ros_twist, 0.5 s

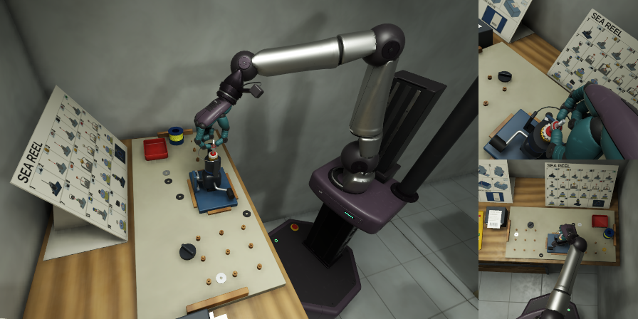R 494 -231 1051, 3 19 -98, 99 -14 0, 5, tips 17 32 106, 18 60 109, 6 44 68, -10 42 60, -22 40 55. Base. Camera 809 232 1484, -52 -57 -64, -79 61 9

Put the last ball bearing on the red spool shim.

twist: {linear: {x: 0.000, y: 0.000, z: -0.020}, angular: {x: 0.00, y: 0.00, z: 0.00}}
gripper: {position: 0.011}
thumb: {thumb_x: -0.003, thumb_y: -0.014, thumb_z: 0.003}
index: {index_x: -0.003, index_y: 0.018, index_z: 0.004}
middle: {middle_x: 0.000, middle_y: 0.000, middle_z: 0.000}
ring: {ring_x: 0.000, ring_y: 0.000, ring_z: 0.000}
little: {little_x: 0.000, little_y: 0.000, little_z: 0.000}
cmd_vel: {linear: {x: 0.000, y: 0.000}, angular: {z: 0.000}}
